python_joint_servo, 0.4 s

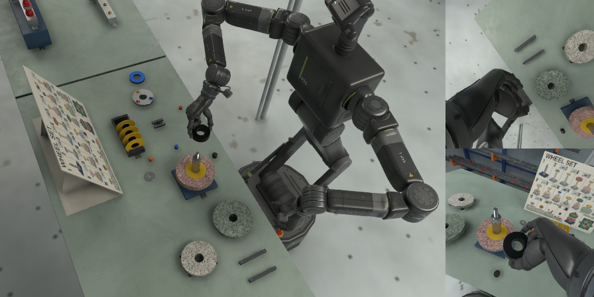R joints 84 51 -99 119 44 -51 93, 460 -99 1019, 0 40 -92, 100 0 0, 43, tips 14 8 124, 15 87 126, 6 44 63, -10 43 56, -22 42 51. L joints 84 78 -87 111 96 -79 125, 393 319 1046, 8 -75 -65, 1 -66 76, 43, tips 15 -18 125, 21 -76 125, 4 -76 125, -12 -77 122, -28 -79 109. Torso joints 392. Base. Camera 965 696 2294, -35 -45 -82, -87 48 11
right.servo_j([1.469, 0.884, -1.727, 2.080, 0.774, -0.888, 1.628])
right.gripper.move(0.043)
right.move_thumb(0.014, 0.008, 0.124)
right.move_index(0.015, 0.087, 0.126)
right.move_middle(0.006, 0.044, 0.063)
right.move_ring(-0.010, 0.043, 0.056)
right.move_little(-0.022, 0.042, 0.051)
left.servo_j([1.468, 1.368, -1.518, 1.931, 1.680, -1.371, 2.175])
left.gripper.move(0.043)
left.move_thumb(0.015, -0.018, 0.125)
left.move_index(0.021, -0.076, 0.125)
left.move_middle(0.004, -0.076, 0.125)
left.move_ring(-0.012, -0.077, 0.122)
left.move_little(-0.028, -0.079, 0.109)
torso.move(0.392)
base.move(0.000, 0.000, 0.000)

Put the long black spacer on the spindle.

right.servo_j([1.578, 0.683, -1.666, 1.924, 0.946, -0.974, 1.593])
right.gripper.move(0.027)
right.move_thumb(0.016, 0.025, 0.123)
right.move_index(0.016, 0.070, 0.125)
right.move_middle(0.006, 0.045, 0.063)
left.servo_j([1.466, 1.368, -1.519, 1.931, 1.679, -1.368, 2.174])
left.move_middle(0.004, -0.076, 0.126)
torso.move(0.393)
